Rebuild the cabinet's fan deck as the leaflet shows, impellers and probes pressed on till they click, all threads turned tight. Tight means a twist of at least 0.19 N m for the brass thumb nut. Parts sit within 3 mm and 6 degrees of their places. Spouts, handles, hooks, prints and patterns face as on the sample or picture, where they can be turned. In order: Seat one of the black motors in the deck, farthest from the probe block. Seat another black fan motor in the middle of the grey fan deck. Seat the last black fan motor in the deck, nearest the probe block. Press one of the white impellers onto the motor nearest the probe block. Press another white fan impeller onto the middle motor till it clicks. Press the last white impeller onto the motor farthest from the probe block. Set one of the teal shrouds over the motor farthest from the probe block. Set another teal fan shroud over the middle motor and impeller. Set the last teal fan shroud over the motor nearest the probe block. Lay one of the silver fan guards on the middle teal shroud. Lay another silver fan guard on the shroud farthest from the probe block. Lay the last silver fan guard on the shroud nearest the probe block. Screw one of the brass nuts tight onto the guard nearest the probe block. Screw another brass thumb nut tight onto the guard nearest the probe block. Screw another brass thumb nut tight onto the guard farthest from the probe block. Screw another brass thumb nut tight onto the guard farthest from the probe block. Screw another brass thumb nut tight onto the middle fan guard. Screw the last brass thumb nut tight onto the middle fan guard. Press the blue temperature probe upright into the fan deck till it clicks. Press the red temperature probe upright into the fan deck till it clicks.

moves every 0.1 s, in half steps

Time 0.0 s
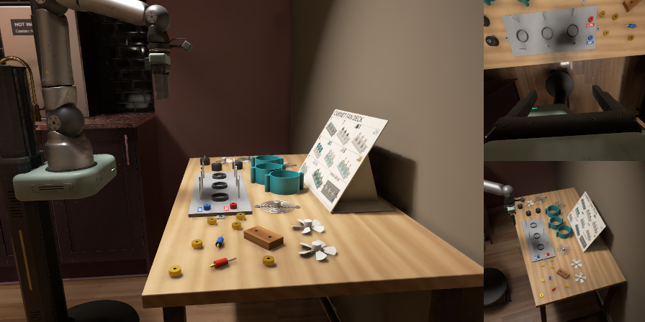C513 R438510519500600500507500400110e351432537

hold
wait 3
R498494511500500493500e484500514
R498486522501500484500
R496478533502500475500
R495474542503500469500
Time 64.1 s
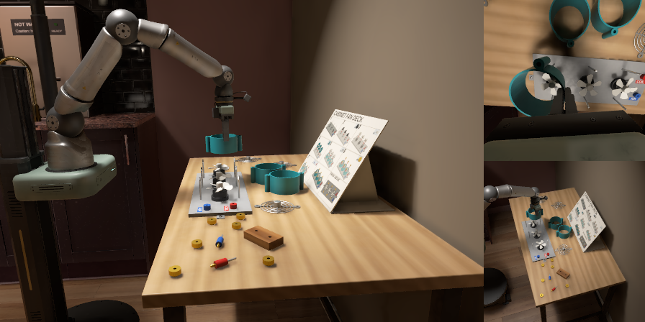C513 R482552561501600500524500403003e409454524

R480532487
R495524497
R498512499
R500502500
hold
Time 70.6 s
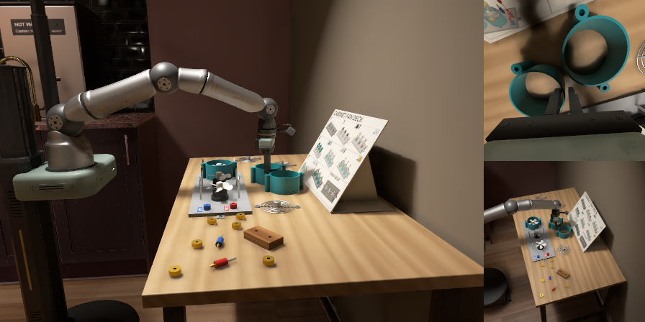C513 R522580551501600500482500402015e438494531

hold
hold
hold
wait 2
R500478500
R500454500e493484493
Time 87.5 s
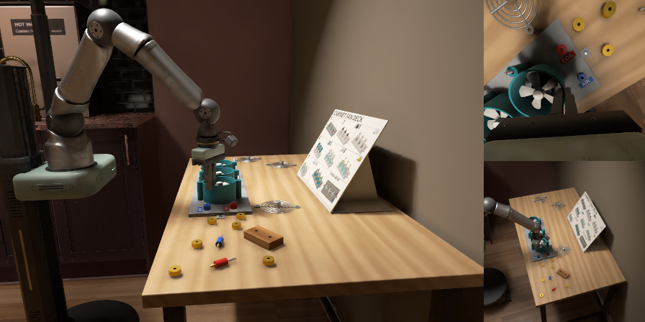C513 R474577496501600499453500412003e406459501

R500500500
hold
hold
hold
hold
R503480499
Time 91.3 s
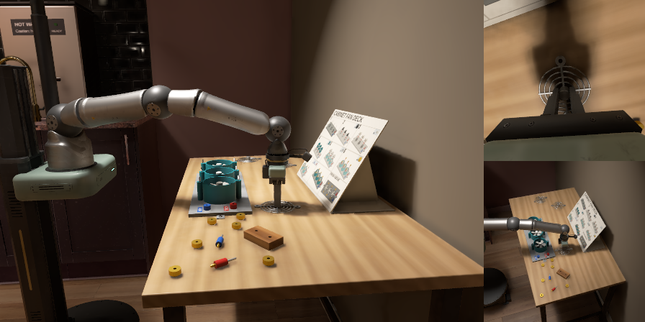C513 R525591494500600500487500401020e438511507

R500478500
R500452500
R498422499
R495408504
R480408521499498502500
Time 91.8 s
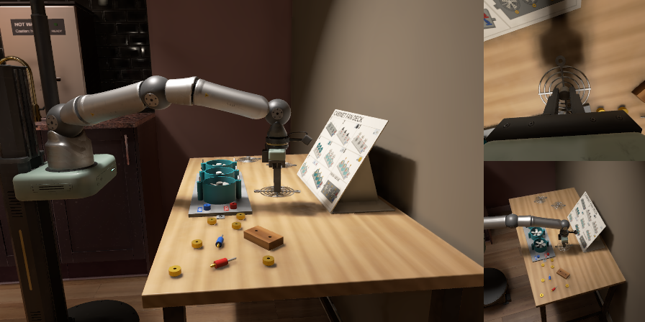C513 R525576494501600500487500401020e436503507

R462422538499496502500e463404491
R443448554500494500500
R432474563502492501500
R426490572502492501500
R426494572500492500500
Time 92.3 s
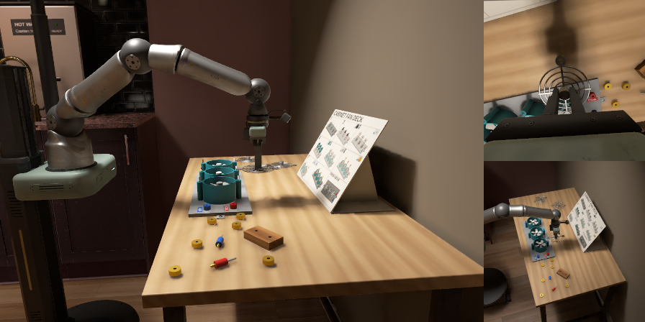C513 R509564510500600500493500400020e423476507

R425494571500492500500
R425496571502492501500
R425496571501492503500
R426496572501492503500
R429502571502492501500
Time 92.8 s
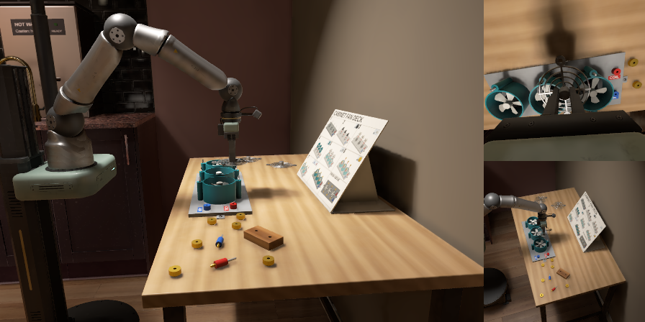C513 R489563529500600499501499400020e412459513

R435510563500494500500
R455520542500496500500e488486511
R478526524
R493520507
R498508503
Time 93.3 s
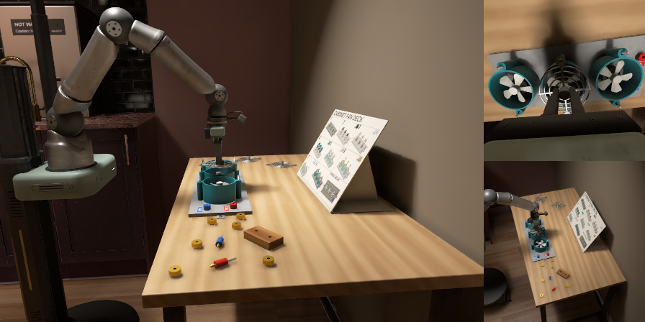C513 R478567539500600500504500400020e409455516

hold
hold
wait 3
R500500500
R501504498
R501506498
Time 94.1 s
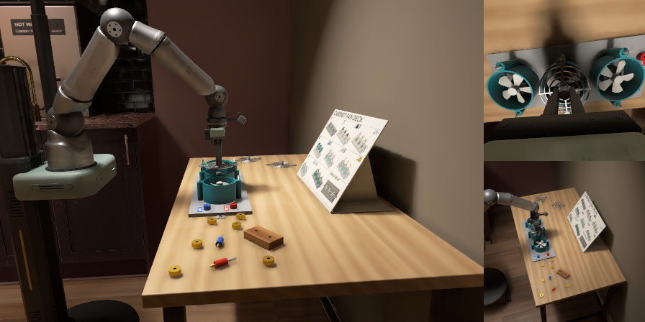C513 R478568539500600500504500400020e409456516

R500508500
R499510502500498500500
R500510500
R500510500
R500510500
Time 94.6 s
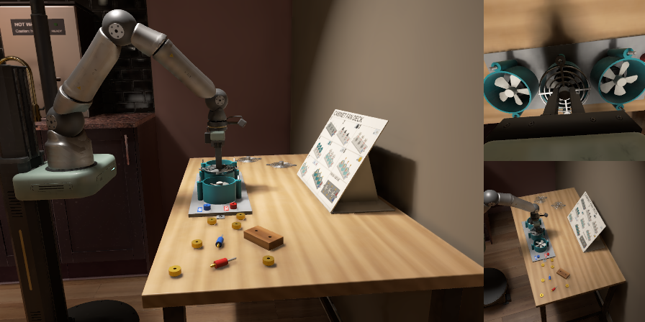C513 R478571539500600500505500400020e410457516

R500512500
R500508500
hold
R500500500
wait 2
R503500499
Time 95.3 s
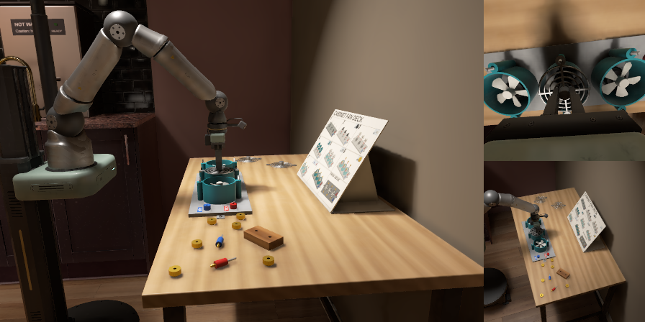C513 R478573539500600500505500400020e411458516

R504502498
R499502497
R497502498500500500500
R498502499
R503502502
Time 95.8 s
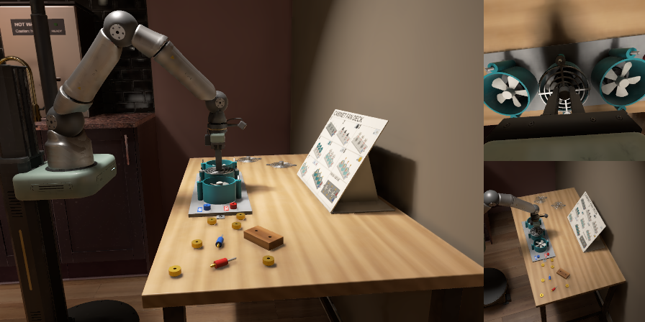C513 R478573539500600500505500400020e411458516

R501502503
R494502501
R496502500
R501502498
hold
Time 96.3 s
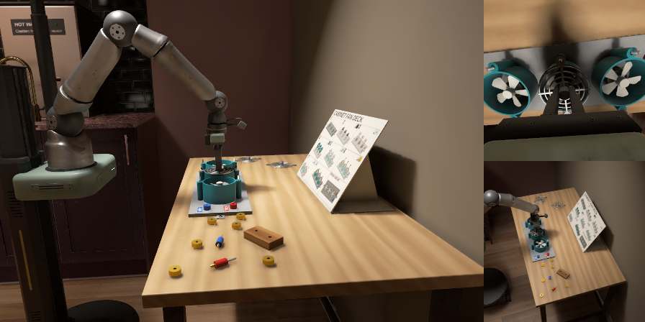C513 R478573539500600500505500400020e411458516

hold
hold
R500502500500500500513
R500500500
hold
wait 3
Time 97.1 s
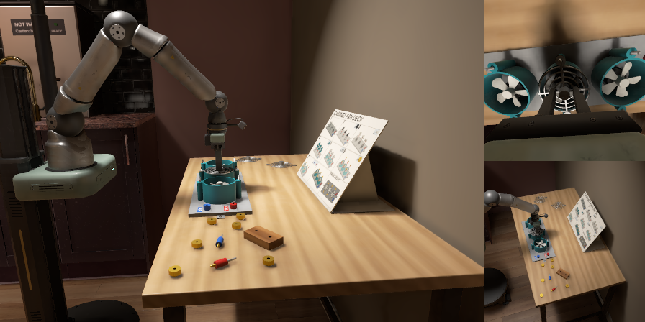C513 R478573539500600500505500400033e411458516

R501476506
R504454517
R512452548502498497500
R522466582502496494500
R526486601502494494500e519508541
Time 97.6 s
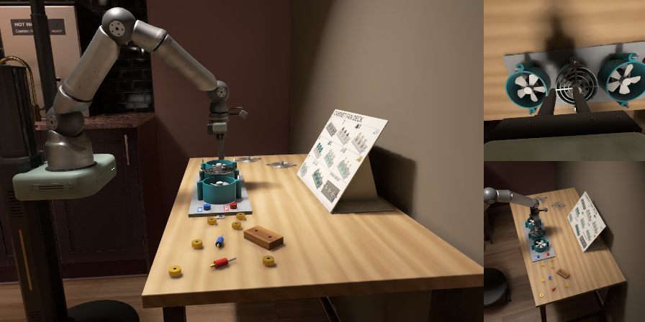C513 R481564549502600501507501400033e409455521

R527502607503494492500e528518541
R528512605503494492500e532522546
R527512607501494491500e533524554
R527512607501494491500e531526555
R527510607503494492500
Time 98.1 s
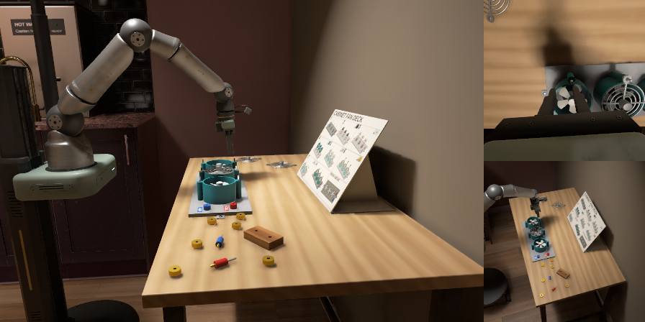C513 R488566579510600502513501401033e418461535

R527512607503494492500
R527512607501494491500
R527510607501494491500
R527510607503494492500
R527512607503494492500
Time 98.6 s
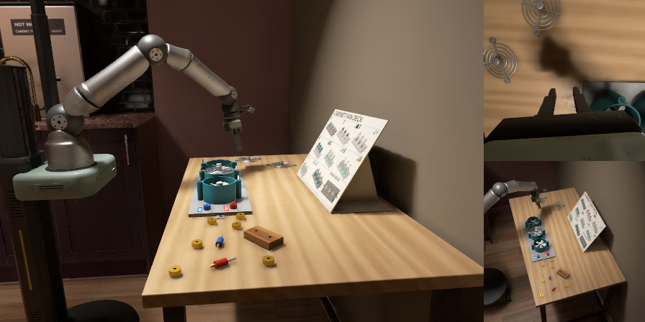C513 R496569609516599505518502402033e425471553

R526512606501496491500e518552568
R527510607501496491500
R528510605501494491500
R527512607501494491500
R526516606501494491500
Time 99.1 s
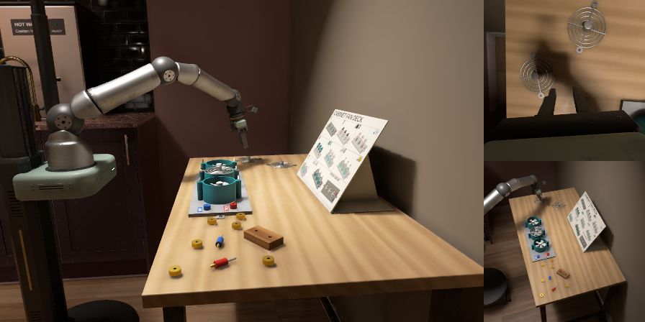C513 R503572639523597506523501403033e428488574

R524528600501494491500
R523540588501494491500
R515546555
R508542524
R505522508
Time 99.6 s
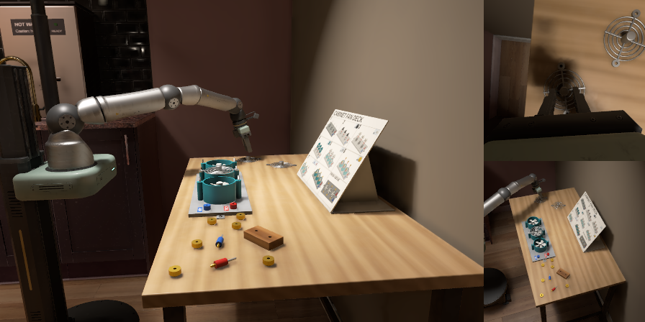C513 R508582657528596507527500404033e426512591

hold
hold
R501500498
hold
hold
hold
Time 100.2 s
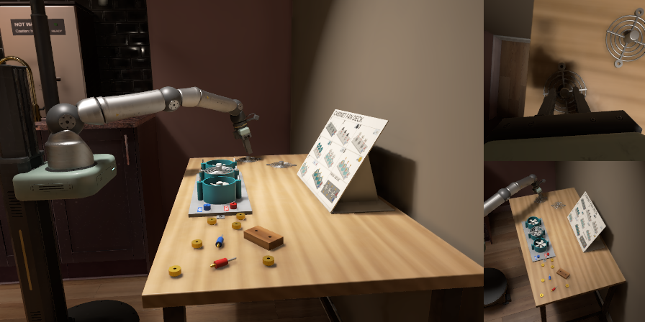C513 R508583658528596508527500404033e426513591

R500516500
R498530499501500498500
R498532499
R501522498
R501516498
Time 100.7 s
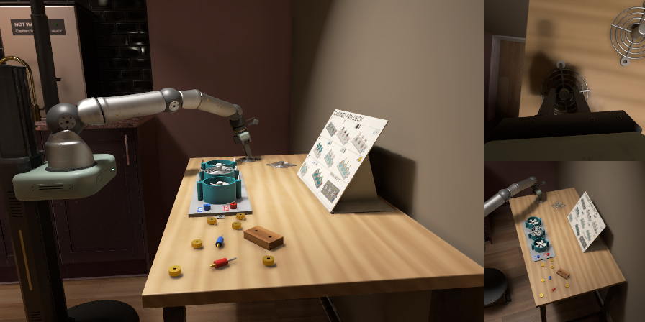C513 R508589657529595508527500404033e427515591

R500508500
hold
hold
R500500500500500500467
hold
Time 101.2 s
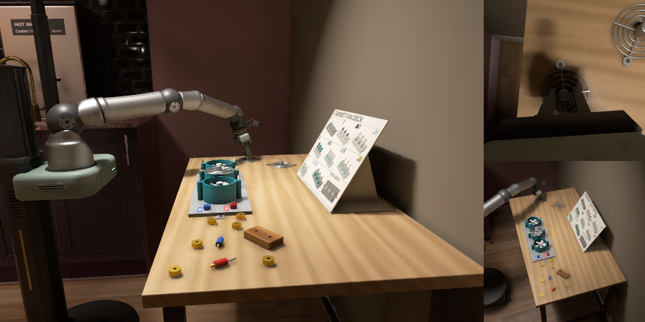C513 R508590657529595508527500404021e427515591

hold
hold
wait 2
R497480493
R495460482500502500500
R487450454500504500500e509410449
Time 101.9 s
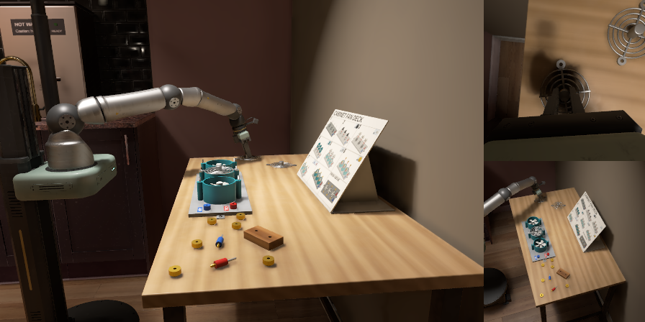C513 R507586655529595508526500403020e427509589

R475458427500506500500
R468462409500508500500
R463470406501508503500
R464478407499506502500
R465478405499506502500
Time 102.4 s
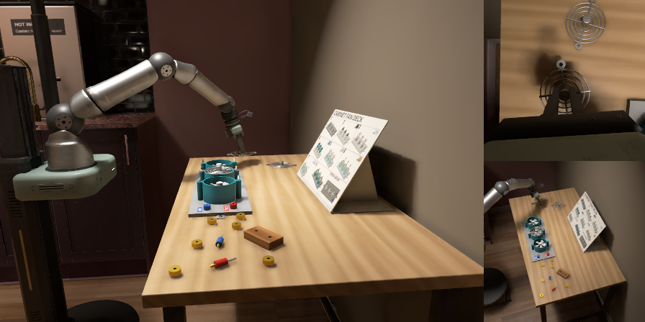C513 R499577632530595506520500402020e425480570

R464476407499508502500
R465476405499508502500e475436439
R467476406499508502500
R468476404499508502500
R466476408500506500500
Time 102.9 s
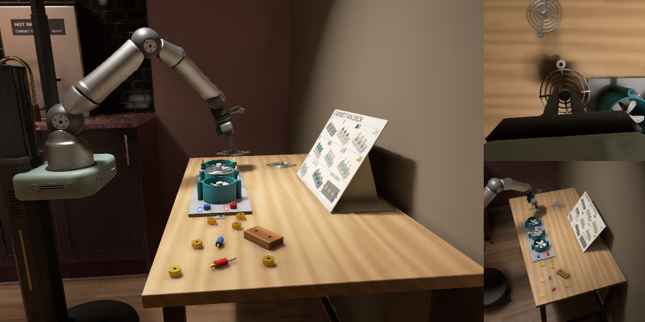C513 R489570606530595504513500401020e417462554

R466474408500506500500
R467474406499508502500
R467478406499508502500
R468484409500508500500
R469492414500508500500
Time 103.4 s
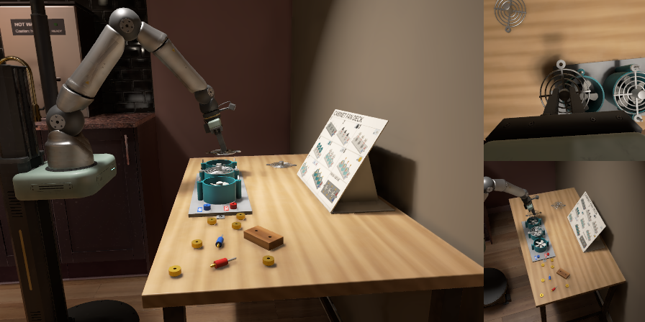C513 R480564580530595502506500400020e405449541

R479508440
R489520469
R496516488
R498508496
hold
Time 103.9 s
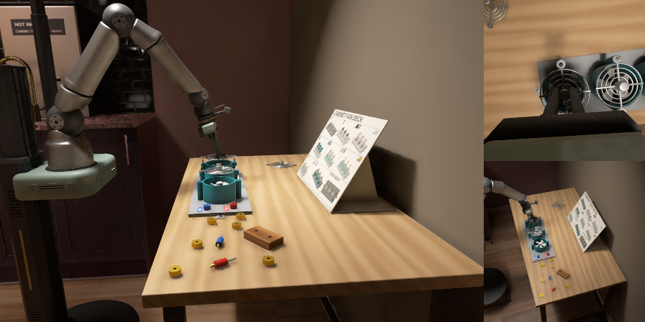C513 R477567571530595501504500400020e403448538

hold
hold
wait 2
R502500501500502500500
R502502501
R500506500
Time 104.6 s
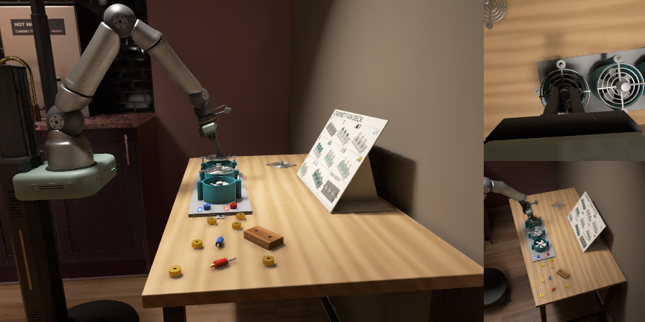C513 R477567571530595501503500400020e403448539

R500508500
R500510500
R500512500
R499512502e508508495
R499510502e508506495
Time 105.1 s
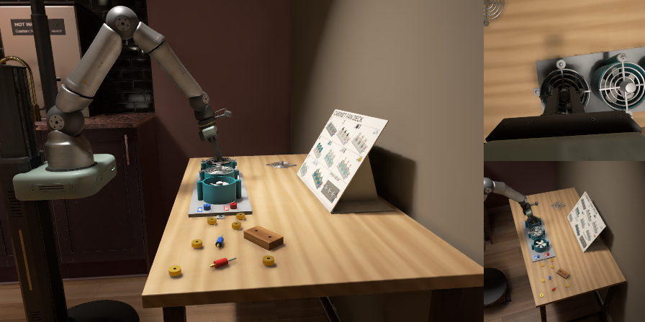C513 R477571571530595501503500400020e405450539

R498508499e506504502
R500508500e505504503
Re503504502
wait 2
R501500498
R504502498
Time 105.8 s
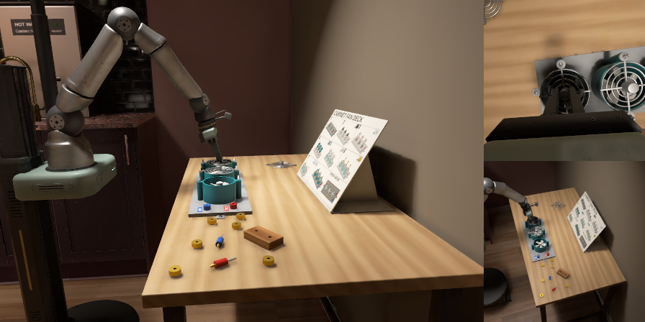C513 R477572571530595501503500400020e406450539

R499502497
R496502500
R499502502
R504502505
R501502503
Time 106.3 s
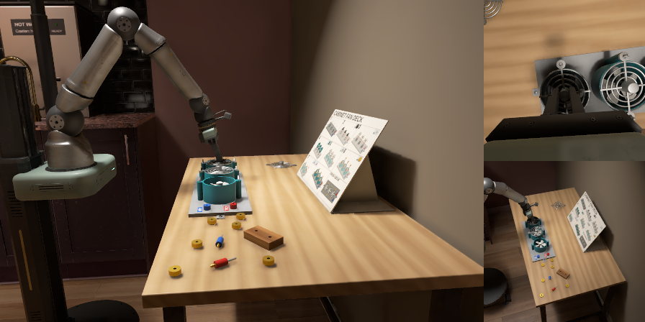C513 R477572571530595501503500400020e406450539

R496502502
R497502501
R501502498
hold
hold
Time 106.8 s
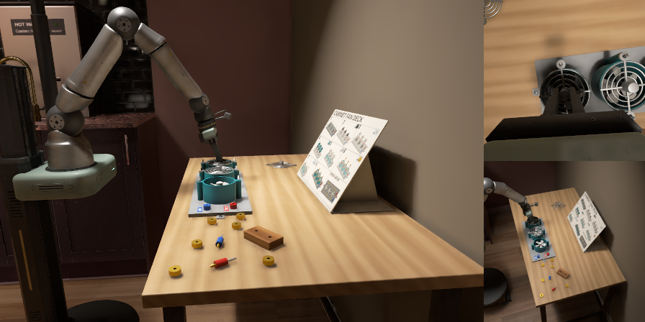C513 R477572571530595501503500400020e406450540

hold
R500500500
hold
hold
hold
R500500500500500500513
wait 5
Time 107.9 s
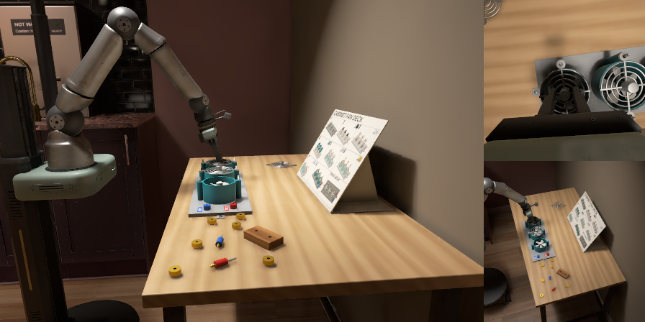C513 R477572571530595501503500400033e406450539

R505476503
R514454511
R540456530500496496500
R566472553503492492500
R579494566503492492500
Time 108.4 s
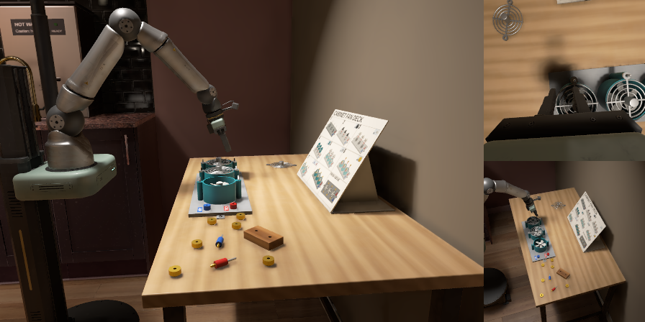C513 R488563580533594503507501400033e407451540

R584508569502492489500
R586516570502492489500
R585518568503492488500
R585518568503492488500
R586518570501490487500e551568535
